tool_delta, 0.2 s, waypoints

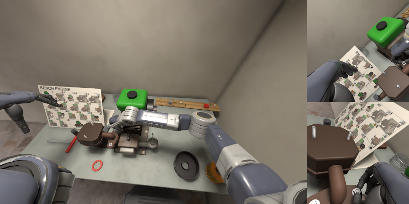R -225 567 291, -17 97 -19, -72 0 69, 2, tips 18 35 106, 18 59 107, 7 44 65, -10 41 58, -21 41 52. L -410 313 219, 0 100 0, -25 0 -97, 96, tips 15 12 123, 21 -106 124, 4 -106 125, -13 -107 122, -28 -104 102. Base. Head 5 47. Camera 675, 0 73 68, 100 0 0

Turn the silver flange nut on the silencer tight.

R501500500491500534499t501506498i501495498m500501499r500501499l500500500 L500500500500500500500 B500500500
